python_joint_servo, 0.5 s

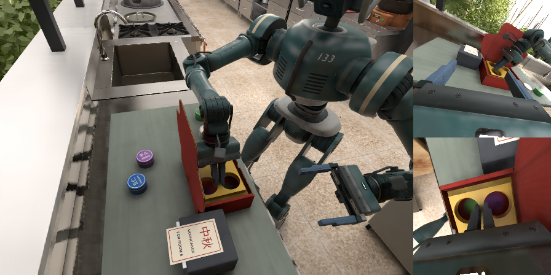R joints 80 8 -76 74 -102 79 -2, 529 72 79, 13 31 -94, 92 -40 -1, 7. L joints -27 42 26 135 -91 31 -23, 417 272 151, 84 -54 -7, -52 -83 20, 110. Torso joints 343. Base. Camera 795 311 588, -48 -54 -69, -77 64 4
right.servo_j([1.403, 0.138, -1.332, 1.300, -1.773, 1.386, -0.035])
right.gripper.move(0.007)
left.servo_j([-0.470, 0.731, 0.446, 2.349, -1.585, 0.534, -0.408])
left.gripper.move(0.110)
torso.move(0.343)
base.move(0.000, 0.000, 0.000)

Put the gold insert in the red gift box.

right.servo_j([1.343, 0.142, -1.369, 1.296, -1.815, 1.323, -0.043])
right.gripper.move(0.022)
